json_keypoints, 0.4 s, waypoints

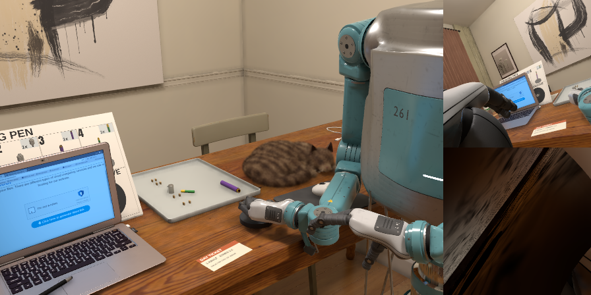R 322 -328 53, -26 -96 -8, 95 -27 15, 3, tips 19 34 106, 19 58 108, 6 46 63. L 342 27 113, 12 -66 -74, -61 54 -58, 96, tips 15 12 123, 21 -106 124, 4 -106 125. Base. Camera 823 566 535, -40 -86 -31, -90 43 -4
{"right": {"points": [352.6, -212.7, 63.1, 310.8, -325.2, 51.6, 332.5, -331.3, 55.0], "thumb": [18.6, 33.9, 105.9], "index": [18.7, 57.9, 107.5], "middle": [6.3, 45.5, 62.7]}, "left": {"points": [327.4, 106.2, 202.4, 306.8, 58.6, 79.6, 377.4, -4.2, 146.9], "thumb": [15.2, 12.0, 123.1], "index": [21.2, -105.7, 124.2], "middle": [4.1, -106.2, 125.3]}, "base": [0.0, 0.0, 0.000]}

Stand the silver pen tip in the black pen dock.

{"right": {"points": [353.4, -213.8, 65.4, 312.9, -326.6, 54.2, 331.9, -332.0, 57.2], "thumb": [19.6, 38.9, 103.9], "index": [18.8, 53.9, 106.5], "middle": [6.4, 45.5, 62.7]}, "left": {"points": [327.9, 106.1, 202.2, 307.2, 58.5, 79.5, 377.8, -4.3, 146.8]}, "base": [0.2, 0.3, 0.000]}
